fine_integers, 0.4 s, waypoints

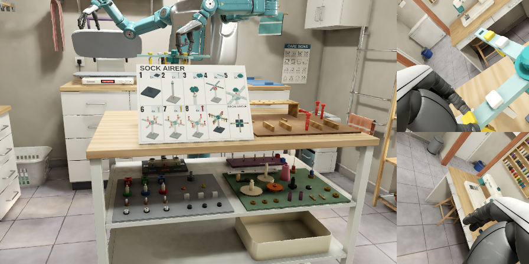R 389 -551 1311, 0 0 -100, 100 0 0, 96, tips 15 -12 123, 21 106 124, 4 106 125. L 489 260 1187, 2 1 -100, -88 48 -1, 7, tips 16 -31 124, 16 -61 125, 6 -44 63. Base. Camera 1560 1115 1208, -78 -56 -27, -59 81 2
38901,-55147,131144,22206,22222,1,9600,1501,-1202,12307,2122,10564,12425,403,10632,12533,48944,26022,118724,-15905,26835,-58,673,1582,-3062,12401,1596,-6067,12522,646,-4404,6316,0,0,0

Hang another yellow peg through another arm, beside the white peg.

38902,-55146,131142,22206,22223,1,9600,1500,-1198,12309,2123,10560,12426,403,10630,12534,48941,26032,118739,-15905,26835,-56,831,1574,-2884,12410,1565,-6221,12547,638,-4405,6306,1,-3,0
